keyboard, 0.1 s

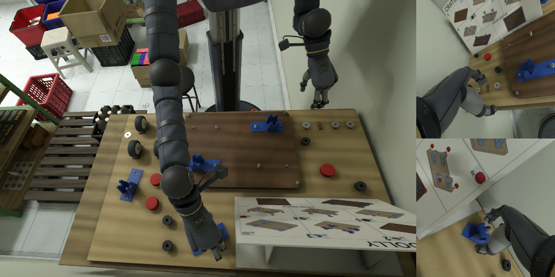R -55 633 65, 0 100 0, 45 0 -89, 63, tips 15 8 125, 21 85 126, 4 86 125, -9 33 67, -19 34 61. L 280 576 480, 0 100 2, -27 -2 96, 63, tips 15 -8 124, 21 -85 125, 4 -86 125, -9 -33 67, -20 -34 61. Camera 1548, -9 86 50, 99 11 0

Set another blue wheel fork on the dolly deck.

R> f5 s1 x1
